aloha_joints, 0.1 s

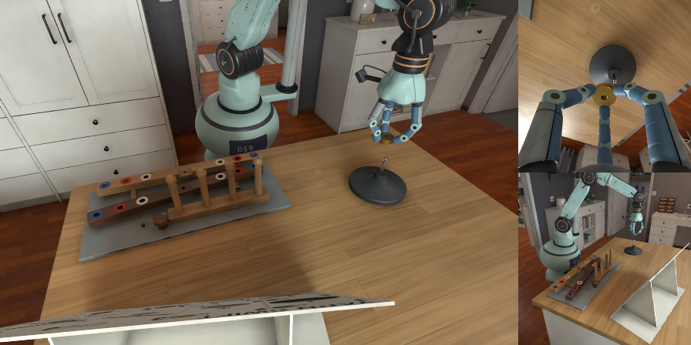R joints -25 19 89 -5 64 -63, 456 209 172, 0 -1 -100, 0 100 -1, 30, tips 0 -23 146, 20 12 146, -20 11 146. Torso joints 235. Base. Camera 896 -249 515, -74 25 -63, 32 95 0
[-0.438, 0.328, 1.550, -0.084, 1.117, -1.101, 0.21, 0.000, -0.023, 0.146, 0.020, 0.012, 0.146, -0.020, 0.011, 0.146, 0.235, 0.000, 0.000, 0.000]

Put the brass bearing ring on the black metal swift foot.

[-0.479, 0.346, 1.527, -0.081, 1.125, -1.083, 0.11, 0.000, -0.010, 0.140, 0.004, 0.001, 0.138, -0.005, 0.000, 0.138, 0.235, 0.000, 0.000, 0.000]
